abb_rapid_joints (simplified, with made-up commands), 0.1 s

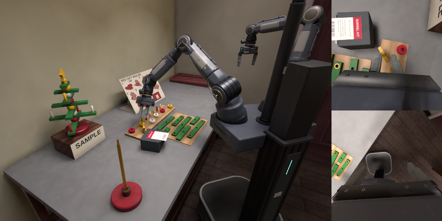R joints -10 11 9 98 -21 79 24, 407 -180 376, 0 0 -100, 0 -100 0, 110. L joints 12 49 -50 86 -12 46 -73, 322 596 123, -39 32 -87, 64 77 0, 24. Torso joints 576. Base. Camera -653 719 656, 86 -24 -45, -28 -96 -1
T_ROB_R: MoveAbsJ [-9.7,11.4,8.6,97.6,-21.1,78.6,23.9], v10, fine, tool0;
T_ROB_R: g_MoveTo 110.0;
T_ROB_L: MoveAbsJ [11.7,48.8,-49.7,86.3,-12.0,46.0,-73.3], v10, fine, tool0;
T_ROB_L: g_MoveTo 24.5;
Set_torso [575.9];
Set_base [0.0,0.0,0.0];

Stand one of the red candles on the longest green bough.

T_ROB_R: MoveAbsJ [-9.7,11.4,8.6,97.7,-21.1,78.4,23.9], v10, fine, tool0;
T_ROB_L: MoveAbsJ [10.5,52.4,-47.4,79.1,-8.9,50.9,-72.5], v400, fine, tool0;
Set_torso [576.7];
Set_base [-0.1,0.1,0.0];
